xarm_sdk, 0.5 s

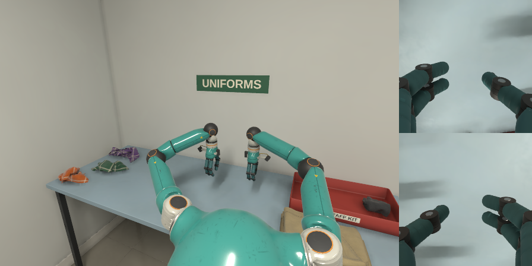R 572 40 154, 8 -2 -100, -99 8 -8, 40, tips 0 -29 146, 12 28 146, -12 28 146. L 512 240 172, 9 -2 -100, 98 -16 9, 40, tips 0 29 146, 12 -28 147, -12 -28 147. Base. Camera -471 -126 735, 87 39 -32, 40 -92 -3
right.set_servo_cartesian([571.6, 40.1, 153.6, -175.4, -0.9, -94.9])
right.set_gripper_position(269)
right.move_thumb(0.0, -28.9, 145.6)
right.move_index(11.5, 28.0, 146.0)
right.move_middle(-11.5, 28.1, 146.1)
left.set_servo_cartesian([511.8, 240.2, 172.1, 174.8, 0.5, 80.5])
left.set_gripper_position(270)
left.move_thumb(0.0, 29.0, 145.8)
left.move_index(11.5, -28.1, 146.6)
left.move_middle(-11.5, -28.3, 146.8)
base.move(0.0, 0.0, 0.0)

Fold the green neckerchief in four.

right.set_servo_cartesian([571.4, 40.3, 153.7, -175.4, -0.9, -94.9])
right.set_gripper_position(270)
right.move_thumb(0.0, -29.1, 145.0)
right.move_index(11.5, 28.4, 146.1)
right.move_middle(-11.5, 28.4, 146.1)
left.set_servo_cartesian([511.6, 240.4, 172.2, 174.7, 0.5, 80.5])
left.move_thumb(0.0, 29.3, 145.8)
left.move_middle(-11.5, -29.2, 146.7)
base.move(9.4, 71.9, 1.1)
